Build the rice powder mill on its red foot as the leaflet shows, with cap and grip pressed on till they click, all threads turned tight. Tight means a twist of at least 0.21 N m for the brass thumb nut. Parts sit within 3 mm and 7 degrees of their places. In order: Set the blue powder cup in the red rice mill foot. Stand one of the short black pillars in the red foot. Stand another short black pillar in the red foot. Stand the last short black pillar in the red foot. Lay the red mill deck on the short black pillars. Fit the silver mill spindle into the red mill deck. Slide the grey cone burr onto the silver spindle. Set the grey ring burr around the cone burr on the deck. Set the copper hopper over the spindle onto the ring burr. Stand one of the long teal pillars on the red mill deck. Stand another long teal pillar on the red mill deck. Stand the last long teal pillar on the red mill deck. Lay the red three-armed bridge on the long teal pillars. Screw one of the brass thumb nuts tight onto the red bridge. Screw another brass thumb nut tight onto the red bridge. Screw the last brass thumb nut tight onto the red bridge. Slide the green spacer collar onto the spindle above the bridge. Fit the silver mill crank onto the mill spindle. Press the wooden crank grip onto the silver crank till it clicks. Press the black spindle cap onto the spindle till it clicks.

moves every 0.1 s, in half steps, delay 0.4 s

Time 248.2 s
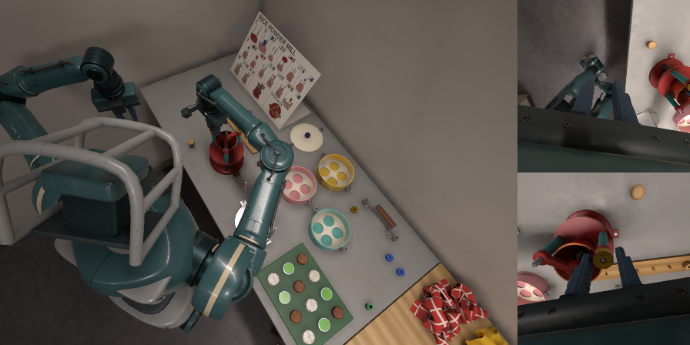C564 R474710394500600500421500562034e522655337 L411679378499600501595500531025e341650371

R500500500500396500500
R500500500500394500500
R500500500500394500500
R500500500500394500500
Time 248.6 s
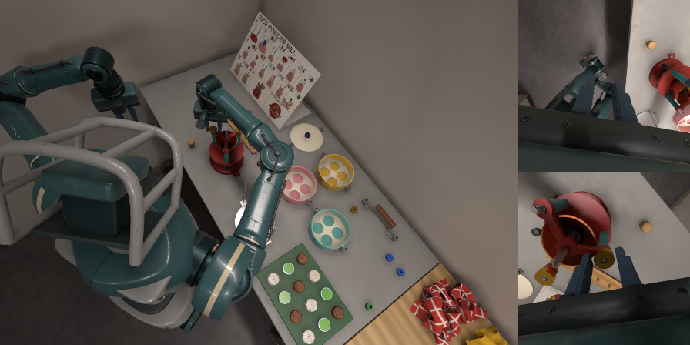C564 R474710394500600500401500489034e522656337 L411679378499600501595500531025e341650371

R500500500500394500500
R500500500500394500500
R500500500500396500500
R500500500500396500500
